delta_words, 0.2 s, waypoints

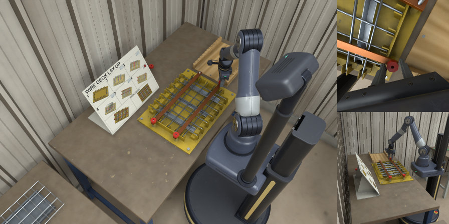R 312 1307 1151, 0 100 0, -3 0 100, 39. Base. Camera 2220, 0 81 58, 100 0 0

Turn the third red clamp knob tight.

R near 1 ccw 18 close 39 B500500500
